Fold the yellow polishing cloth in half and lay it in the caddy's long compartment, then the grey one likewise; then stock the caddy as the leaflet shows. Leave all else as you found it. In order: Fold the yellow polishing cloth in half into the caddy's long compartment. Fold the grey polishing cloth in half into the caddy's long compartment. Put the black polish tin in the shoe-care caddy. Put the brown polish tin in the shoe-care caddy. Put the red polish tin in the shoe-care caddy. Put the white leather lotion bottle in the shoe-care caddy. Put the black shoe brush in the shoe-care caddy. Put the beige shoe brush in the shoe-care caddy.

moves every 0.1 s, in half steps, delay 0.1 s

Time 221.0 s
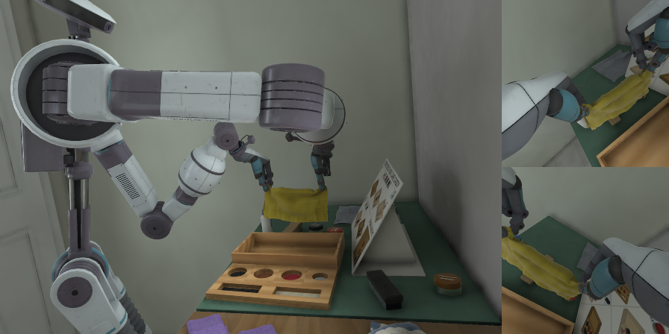C508 R554570540498600501533500595000t521542653i526561654m509556579e519496406 L504569557513599491443500418000t522437651i523416654m509444579e398588567

R483572446498502502500 L484572450498504498500
R484572452 L483572456498504498500
R482570454e482520466 L483570456e446512484
R482566452e480516464 L482564454500502498500
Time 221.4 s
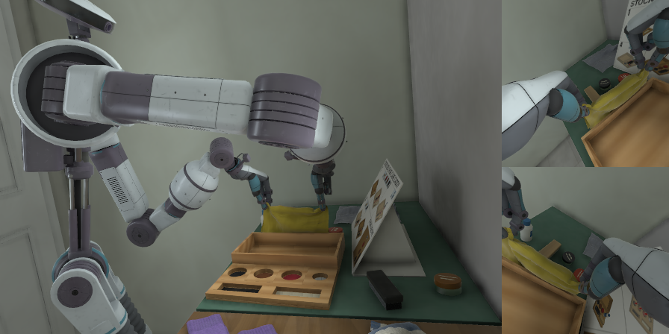C508 R550586526497600501534501594000t521542653i526561654m509556579e513503393 L500585545513599490439500420000t522437651i523416654m509444579e383593561

R482556450e480516464 L482556452
R482550450500502500500e479512462 L480550450
R480546450 L480544452
R482540452 L482538454
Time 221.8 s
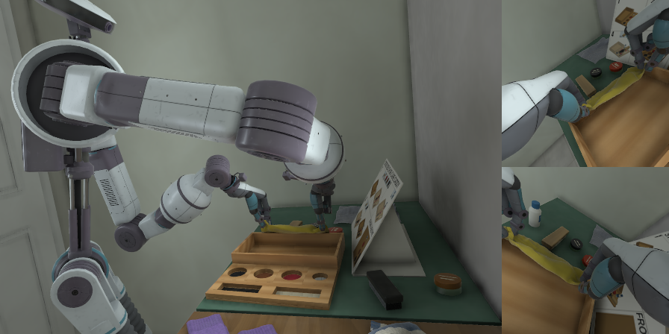C508 R546598515497600501535501594000t521542653i526561654m509556579e509506386 L496597534514599490439500421000t522437651i523416654m509444579e375595556

R483536456 L482536454
R485536458 L483536456
R485534458 L483536458
R485534460 L485532461
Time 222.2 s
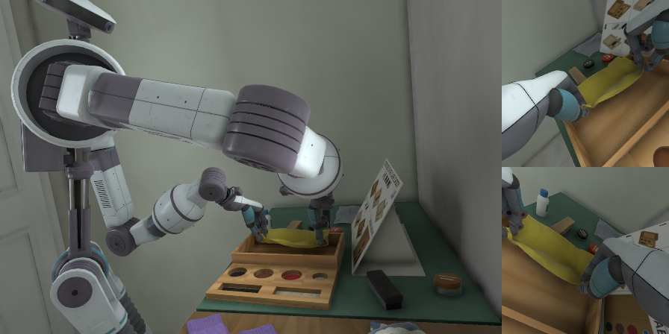C508 R542606505497600501535501594000t521542653i526561654m509556579e504507379 L493605524514599490439500421000t522437651i523416654m509444579e370595551

R488526467 L488524467
R491520475 L491520477e491500495
R495510489 L494512487
hold
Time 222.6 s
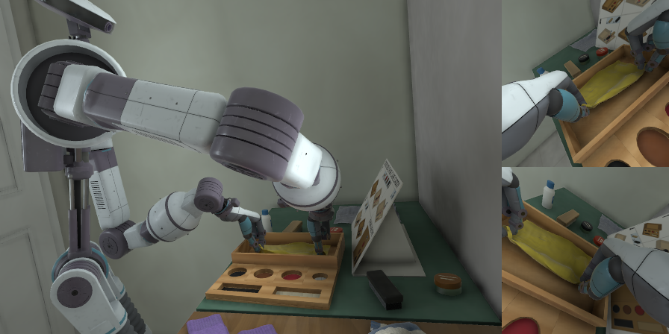C508 R540611499497600501535500594000t521542653i526561654m509556579e502508375 L490610518514599490439501421000t522437651i523416654m509444579e367596549

hold
hold
R500494496 L500492498
R497488494 L499486494
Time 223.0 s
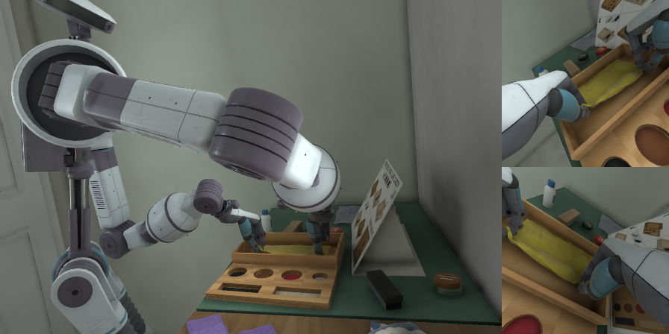C508 R539611499497600501535501594000t521542653i526561654m509556579e502508375 L490610518514599490439500421000t522437651i523416654m509444579e367596549

R497486490 L497486490
R497492488 L495492489
R497496492
hold
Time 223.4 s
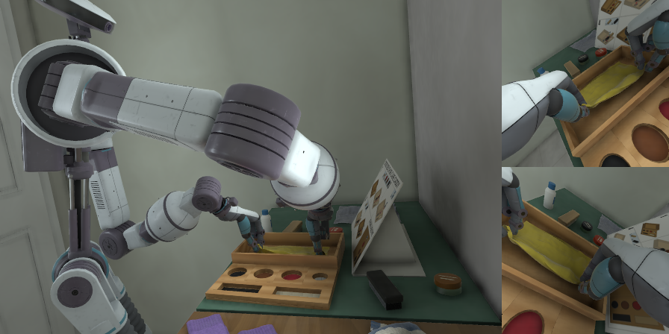C508 R539609497497600501535501594000t521542653i526561654m509556579e501507373 L489608516514598490439500421000t522437651i523416654m509444579e368596547

hold
hold
Rt501513497i501491497m500500501 Lt500498499m500501501
Rt501505498i500503500m500499506 Lt499510502i500505500m500502506
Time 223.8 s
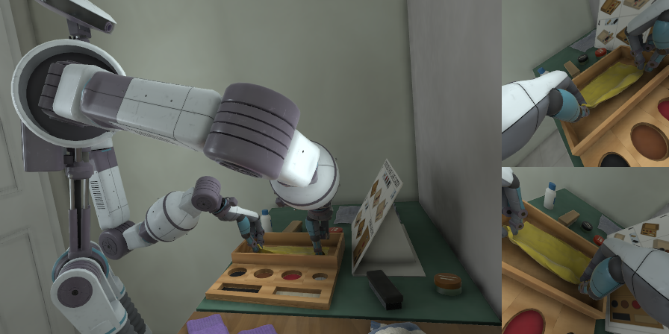C508 R539608497497600501535501594000t521542654i526561654m509556579e501507373 L489608516514598490439500421000t522437651i523416654m509444579e368596547

Rt500497499i498515501m500498510 Lt500518502i500504501m500501510
Rt500494499i497520501m500500508 Lt500522502i500502501m500501511
Rt500492500i497520500m500500508 Lt499521501
Rt500495501i499511500m500500505 Lm500501504
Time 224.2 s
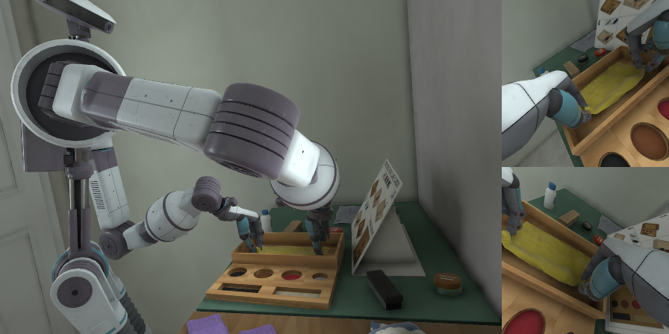C508 R539608497497600501535501594002t521540653i524571655m509554588e501507373 L489608516514598490439500421000t522452653i523419655m509446588e368596547

Ri499503500m500500503 Lt499507500m500500503
Ri500499500m500500501 Lt500502500
Ri500499500 Lm500499501
hold
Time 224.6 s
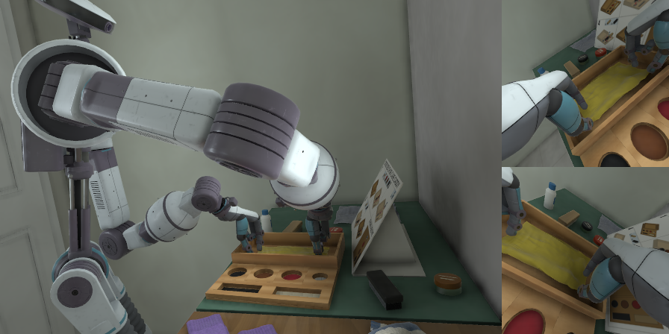C508 R539608497497600501535501594012t521535654i523581655m509554592e501507373 L489608516514598490439500421012t521465653i523419655m509446593e368596547

hold
R500490496 L498490496
R497476490 L497476490
R494458481 L494458481
R491448473e486466467 L491446475e524500481
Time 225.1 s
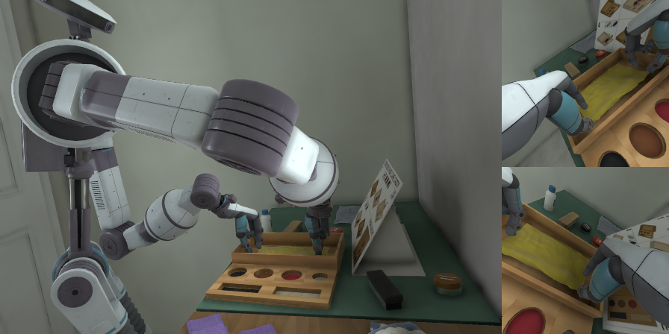C508 R538603495497600501535500594012t521535654i523581655m509554592e499504370 L489603514514598489439500421012t521465653i523419655m509446593e369596545

R489436477e486462469 L491436477e532500482
R494430485e487464473 L494430485e536498482
R497442494 L497444492
R498462498 L500462498
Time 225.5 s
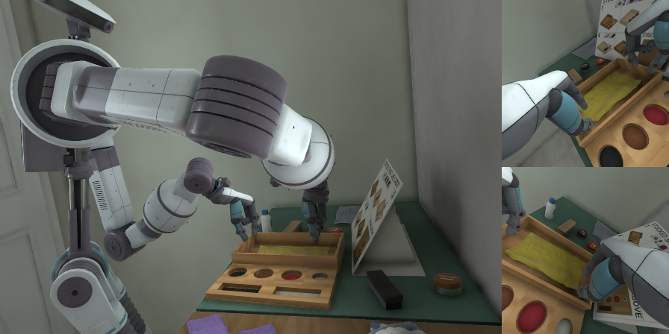C508 R537591491498600501535500594012t521535654i523581655m509554592e497498365 L487590510514598490439501421012t521465653i523419655m509446593e374596542

R500486500 L500484502
hold
L500500500
hold
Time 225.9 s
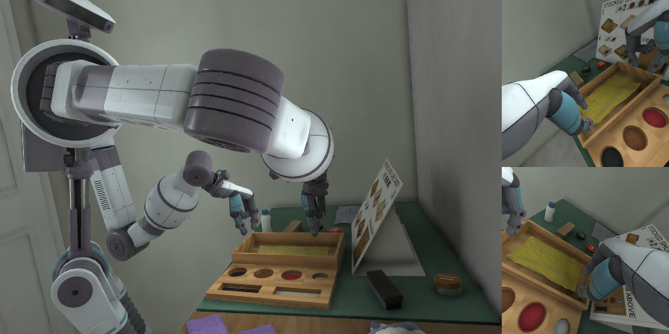C508 R537588491497600501535501594012t521535654i523581655m509554592e496496364 L487587510514598490439500421012t521465653i523419655m509446593e377595540

L502500500t500502500i500498500
L509500509t500506500i499494500
L522500519t500509500i499491500
R500500500 L543500537500496500500t500511500i499489500
L561500553500494500500t500511500i499489500e547494519
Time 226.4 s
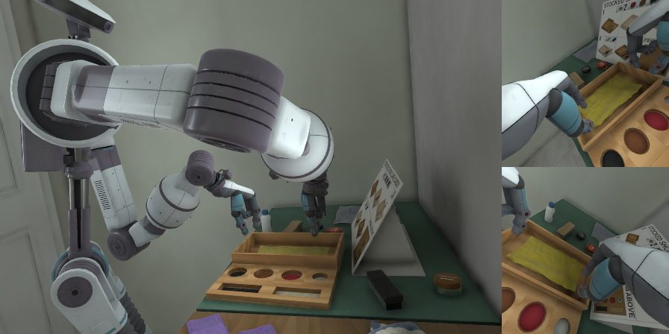C508 R537588491497600501535501594012t521535654i523581655m509554592e496496364 L491587513514599490439500421022t521472653i522412655m509446593e381595541

L574500566500494502500t500511500i499489500e557492525
L579500571500494502500t500511500i499489500e559488523
L581498573500492500500t500512500i500489500e559486523
L581500573502492498500t500512500i500489500e557484525
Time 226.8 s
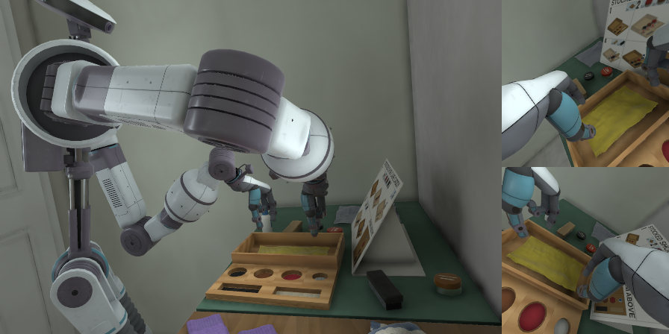C508 R537587491497600501535501594012t521535654i523581655m509554592e496496364 L507587527513599490443499418043t521485653i521398655m509446593e394593546

L579500573502492498500t500512500i500489500e557484523
L579498573502492500500t500512500i500489500e557480523
L581500573502492500500t500509500i500491500e559478525
L583498571500494498500e559474525
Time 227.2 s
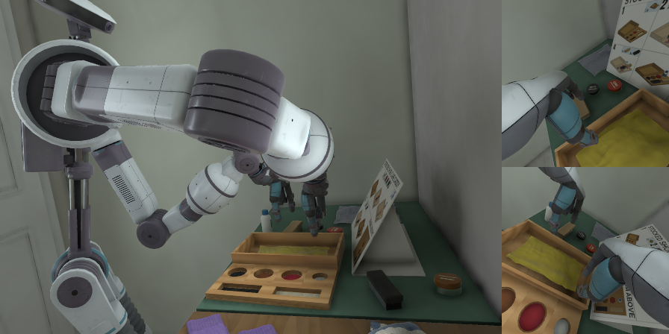C508 R537588491497600501535501594012t521535654i523581655m509554592e496496364 L524587543513599492448499414065t521500653i521384655m509446593e407588551

L581502573500494498500e557474523
L581498573502492498500e559470523
L579500573502492500500e559468523
L581498571502492500500e560464531
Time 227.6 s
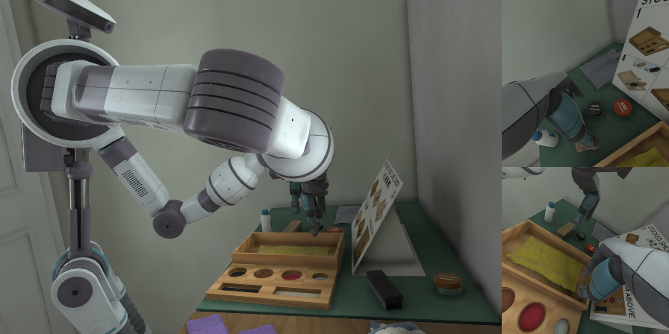C508 R537588491497600501535501594012t521535654i523581655m509554592e496496364 L540587557513599492452499412070t521503653i521380655m509446593e417583555

L581498571502492498500e561454557
L581500573502494498500e559444575
L582500575502494498500e559438571
L582500575502492498500e560442543
